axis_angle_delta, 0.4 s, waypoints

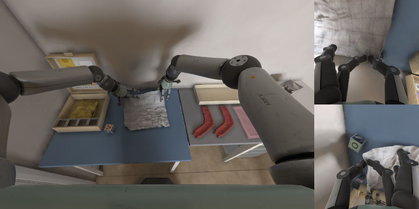R 740 -30 932, 26 28 -92, -91 -25 -33, 0, tips 0 -7 145, 23 79 145, 0 6 148, -23 78 145. L 675 209 931, 39 -21 -90, -2 97 -24, 0, tips 0 12 144, 23 -78 145, 0 -6 145, -23 -89 140. Base. Head 0 52. Camera 132 1 1545, 61 0 -79, 0 -100 0

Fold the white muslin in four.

right position: -1.9 -0.6 1.0; rotation: -0.77 0.27 -0.58 3.2; thumb: 0.0 1.3 -0.6; index: 0.0 0.0 0.0; middle: 0.0 -2.2 -1.1; ring: 0.0 0.0 0.0
left position: -1.3 -0.4 1.1; rotation: 0.89 -0.42 -0.19 2.5; thumb: 0.0 -0.9 -0.3; index: 0.0 0.0 0.0; middle: 0.0 1.2 -0.6; ring: 0.0 0.0 0.0
base: 0.0 0.0 0.0
head: 0.0 0.1
